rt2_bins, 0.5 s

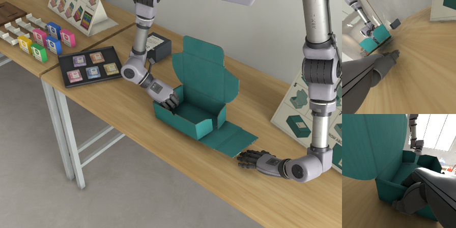R -131 -188 848, -40 30 -87, 34 93 17, 4, tips 15 34 124, 21 53 126, 5 53 124, -11 53 122, -29 52 109. L 44 244 795, -7 -16 -98, 39 90 -18, 30, tips 55 -104 74, 30 -144 97, 5 -154 102, -20 -145 98, -44 -121 87. Base. Camera 1011 343 1915, -67 -32 -67, -43 90 0

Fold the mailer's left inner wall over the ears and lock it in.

0 129 129 138 109 135 127 235 126 113 133 129 138 131 128 131 129 128 131 129 129 130 128 128 128 128 128 128 128 175 128 128 128 128 128 128 128 128 128 128 128 128 128 128 128 128 128 128
